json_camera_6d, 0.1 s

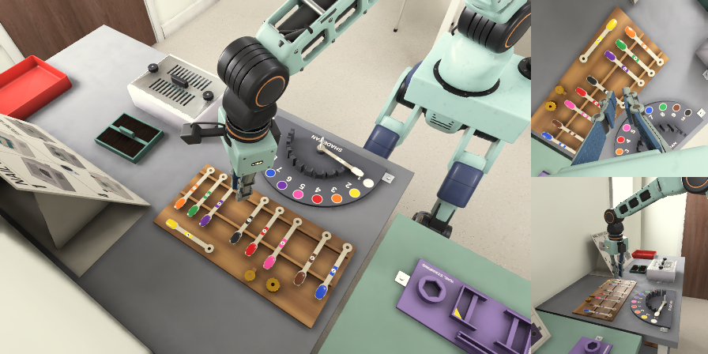R -47 18 672, -11 51 85, -37 -82 44, 16. Base. Camera 667, -3 -57 -82
{"arm": {"position": [-0.047, 0.018, 0.672], "rotation": [-0.923, 0.263, -0.280, -0.367, -0.820, 0.440], "gripper": 0.016}, "base": [0.000, 0.000, 0.000]}

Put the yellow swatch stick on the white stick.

{"arm": {"position": [-0.077, 0.037, 0.664], "rotation": [-0.980, -0.032, -0.195, -0.059, -0.893, 0.447], "gripper": 0.016}, "base": [0.000, 0.000, 0.000]}
